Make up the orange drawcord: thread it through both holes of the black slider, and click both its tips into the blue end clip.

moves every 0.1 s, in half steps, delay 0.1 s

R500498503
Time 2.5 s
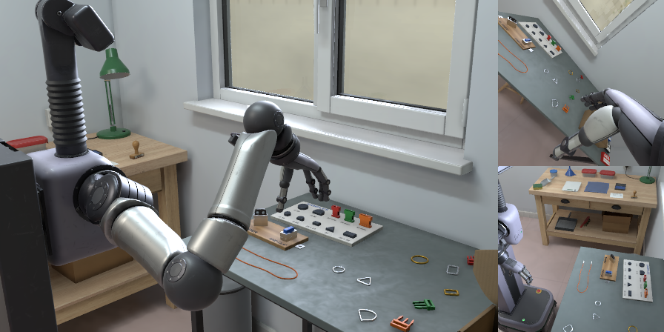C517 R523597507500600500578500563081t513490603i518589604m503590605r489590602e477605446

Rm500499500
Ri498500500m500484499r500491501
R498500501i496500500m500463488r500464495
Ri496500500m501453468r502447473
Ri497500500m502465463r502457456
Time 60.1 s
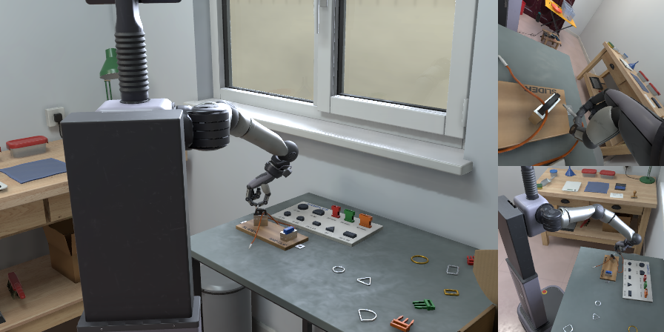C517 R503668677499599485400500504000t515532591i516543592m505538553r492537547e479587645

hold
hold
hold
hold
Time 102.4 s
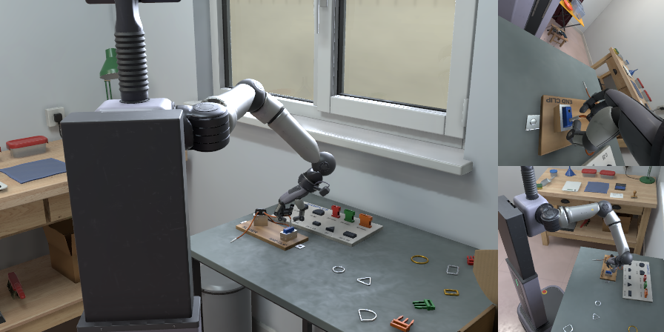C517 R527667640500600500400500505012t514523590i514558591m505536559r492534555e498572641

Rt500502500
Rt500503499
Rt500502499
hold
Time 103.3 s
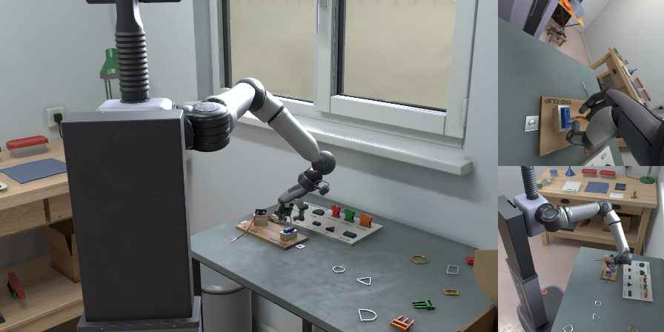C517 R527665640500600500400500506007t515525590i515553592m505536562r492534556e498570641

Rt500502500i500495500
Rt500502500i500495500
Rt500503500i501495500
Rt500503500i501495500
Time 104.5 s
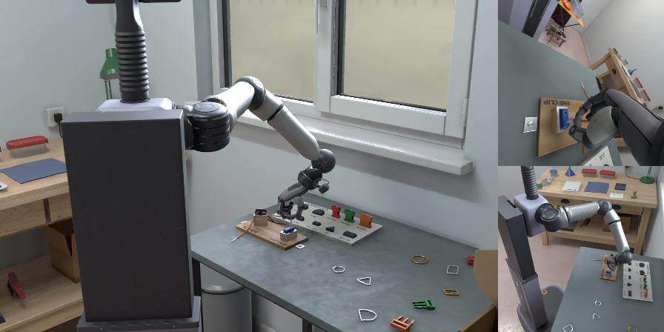C517 R527664640500600500400500506000t515531591i516542592m505537561r492534555e498569642

R500504500i506478478m500500497
R500506500t505525480r500500498
R499508498m500500497r500500498
R499510498t505525480r500500498
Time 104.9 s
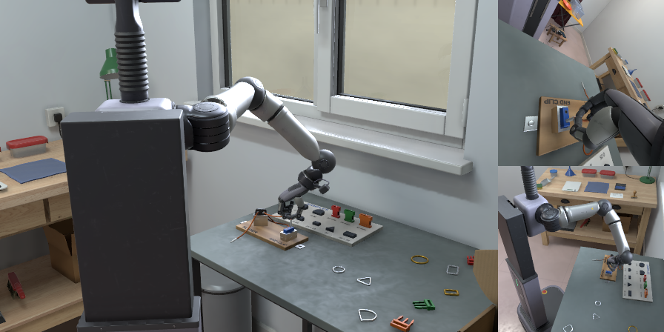C517 R527665640500600500400500505000t514532590i516542591m506537558r492534552e498570641

R499514498m500500497r500500498
R499516498r500500498
R499520498m500500498r500500498
R499522498m500501498r500501498
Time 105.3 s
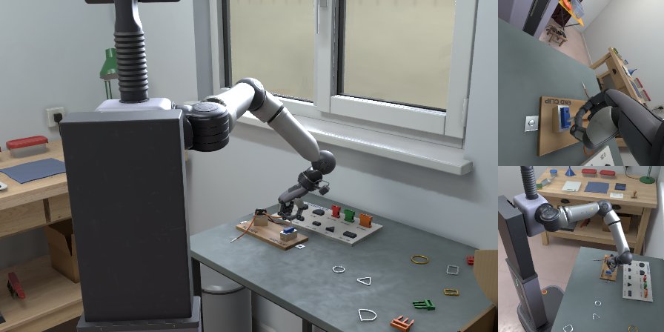C517 R527666640500600500400500505000t514533590i516542591m506537555r492534549e498571641

R499520498
R499520498
R500522497i506478479r500501499
R500522497t505524482i506478480m500500499
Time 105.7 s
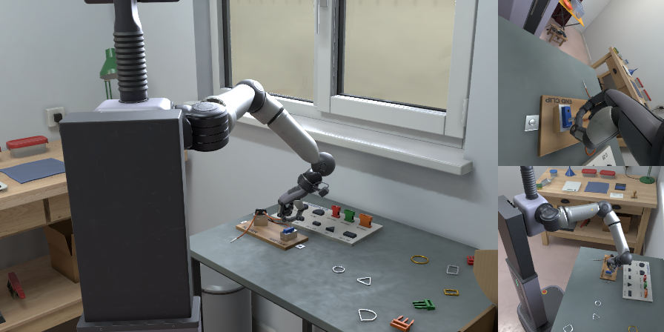C517 R527667641500600500400500505000t514533589i516541590m506538553r492535548e498572641

R500522497
R500522497r500501500
R500518497
R500510497
R500504497
R500500497
R500498497
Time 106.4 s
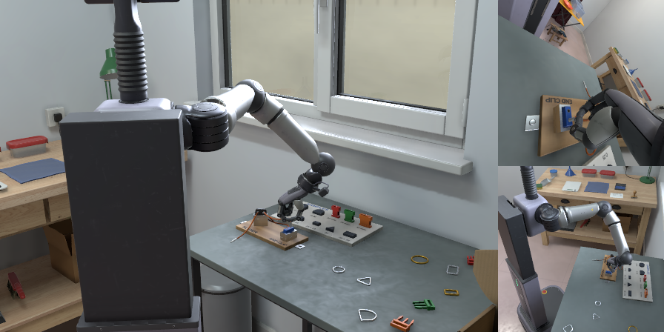C517 R527667641500600500400500505000t515532589i516541590m506538552r492536547e498572641

hold
Rt505525481i506478479
hold
hold
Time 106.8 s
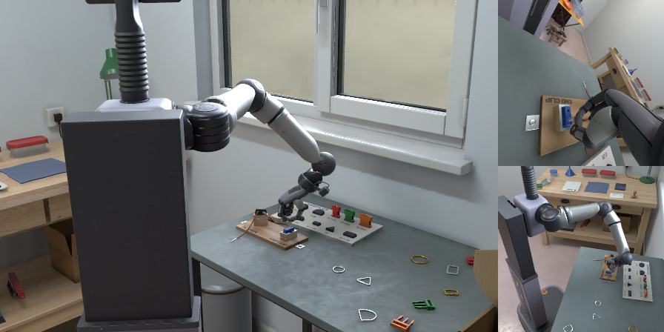C517 R527666641500600500400500505000t514533590i516541591m506538552r492536547e498571641

hold
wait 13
Rt504522484i505481482m500500501
Rt502510493i502494493m500499504r500498504
Rt500495500i499510500m500499508r500499504
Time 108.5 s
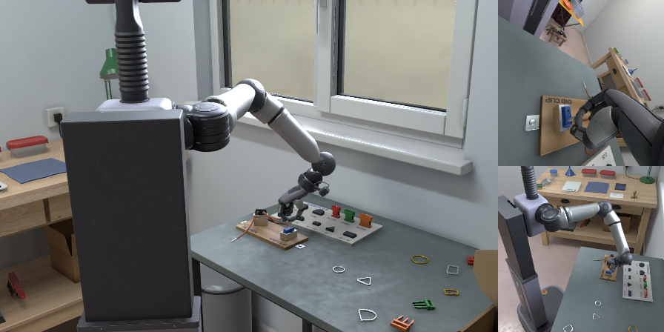C517 R527666641500600500400500505000t514533590i516542591m506538552r492536547e498571641

Rt500489502i498515501m500499505r500498506
Rt500487502i498515501m500500503r500499505
Ri499509501m500500502r500499504
Rt500497499i500502500m499500504
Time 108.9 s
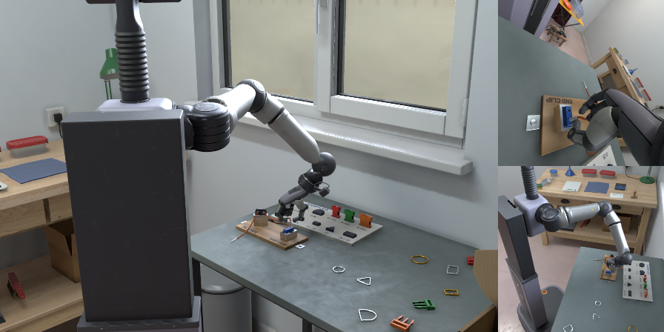C517 R527667640500600500400500506009t514524591i515555591m506536559r492534553e498571641

hold
Rt500501500
Rt500501500
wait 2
R498488490t500501500
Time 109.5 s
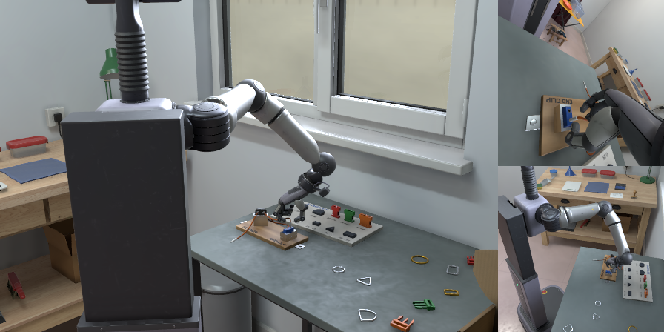C517 R527667640500600500400500506012t514522590i515557591m505536563r492534555e498571641

R496474476t500505498i500495498m500500499r500500499
R485456464497504500500t500502500i500498500r499500500
R469446463496508501500t501506498i501494498r500500499
R435452484491518501500t500499501i500500501m500500501r500500501
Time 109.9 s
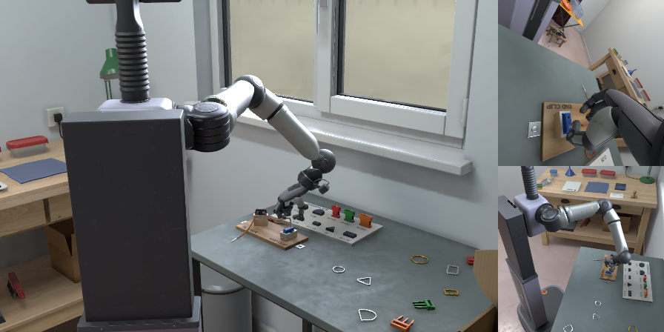C517 R526662637500600499400500507008t514525590i515555591m505536562r491534555e497568641

R403464512487526502500t501503499i501495499m500500499r500500499
R378480531482532503500t500497501i500502501m500501501r500500501
R369494540482536503500
R374514539482538505500i499503501
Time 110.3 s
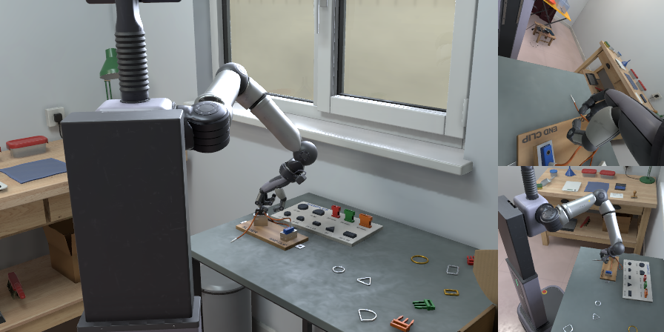C517 R510657638498600492402500522006t515526590i515553591m505536562r492534555e487560643

R383536535483540507500
R406566529482540510500
R430588522484536509500
R456588514486530508500
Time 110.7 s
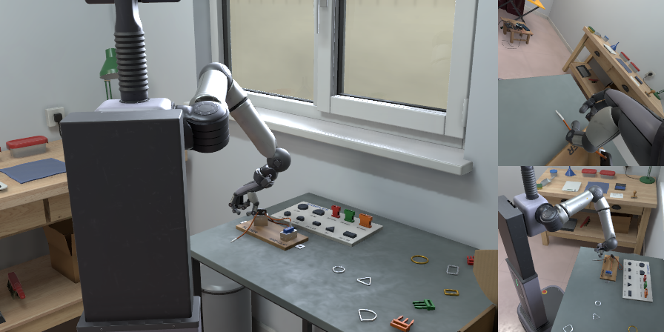C517 R491664644492598482410500543010t515524590i515555592m505537563r492534556e476560644

R474574508492522506500
R486544505495514503500
R493520500
hold
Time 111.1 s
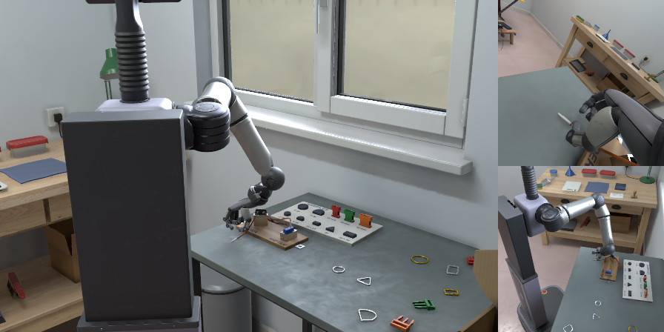C517 R486676645486596478416500554010t515524590i515555592m505537563r492534556e478570646

R499500498
hold
hold
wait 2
R496512498
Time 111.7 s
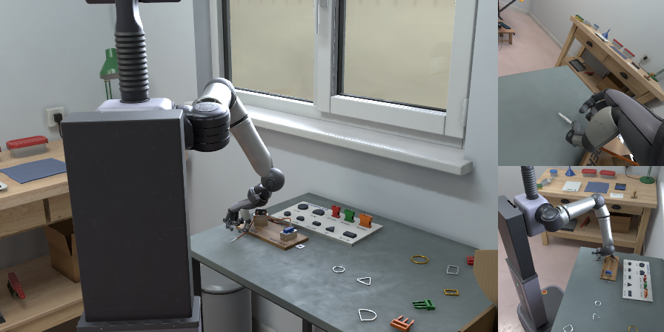C517 R486676645486597478416500555010t515524590i515555592m505537563r492534556e478571646

R495524496
R494530495
R494528495
R495522496
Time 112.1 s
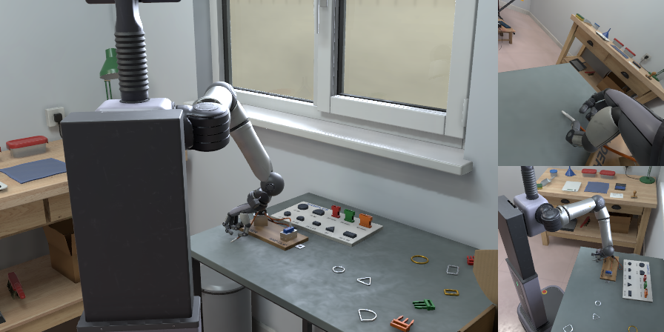C517 R486680645486597478416500555010t515524590i515555592m505537563r492534556e478573646

R495520496
R497512495
hold
hold
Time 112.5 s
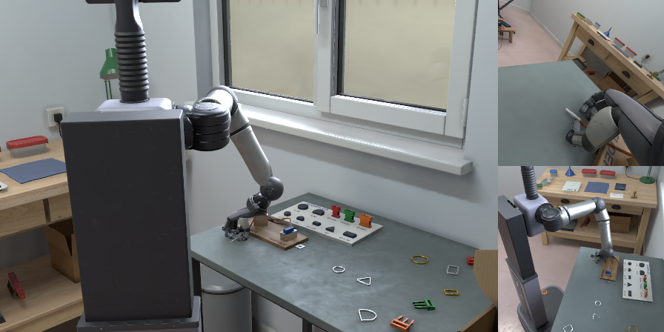C517 R486683645486597478416500555009t515524590i515555591m505537563r492534556e479576646

Rt500500501
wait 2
Rt500504501i500496501
hold
Ri500495500
R497504500t500502500i501495500
